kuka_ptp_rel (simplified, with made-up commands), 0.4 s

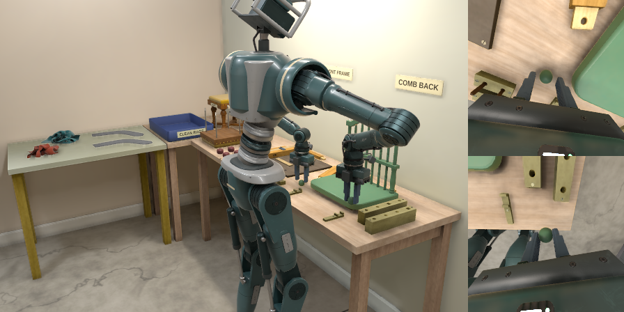R joints 52 69 -100 134 -134 70 60, 234 -256 133, -1 -2 -100, 24 -97 2, 26. L joints 48 45 -94 99 52 -63 78, 351 202 35, 0 -1 -100, 25 -97 1, 41. Torso joints 499. Base. Camera -763 -1311 765, 43 85 -31, 89 -46 -3

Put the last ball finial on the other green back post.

R: GRIP(1.2)
L: PTP_REL {A1 -0.93, A2 -0.88, A3 -0.15, A4 -1.81, A5 -0.57, A6 1.11, A7 -0.29}
